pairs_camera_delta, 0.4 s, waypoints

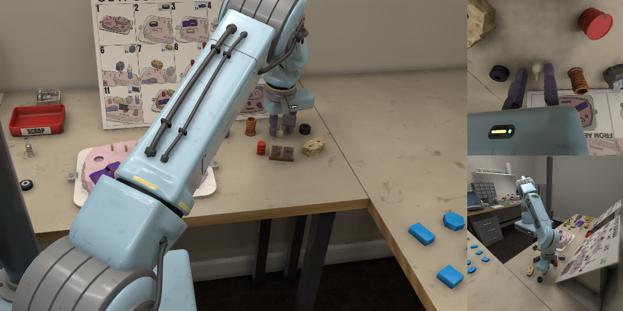R 93 -58 1081, -4 79 61, -94 18 -30, 30. Camera 631, 4 -79 -61

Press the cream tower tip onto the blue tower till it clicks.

position x=+0 y=+2 z=+1 grip=-20
